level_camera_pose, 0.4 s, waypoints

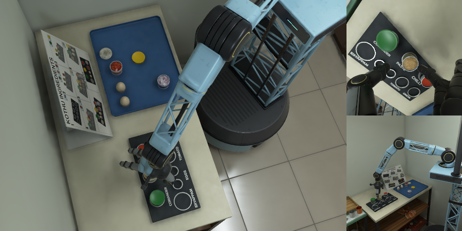R 16 1597 371, -2 100 -3, -87 -1 49, 71, tips 0 -49 176, 30 124 157, 0 46 178, -30 124 157. Camera 1702, 5 93 36, 100 -6 0
R504899343498600497413499549071t500500500i500500500m500500500r500500500

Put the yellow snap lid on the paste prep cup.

R499899379498600498425500566071
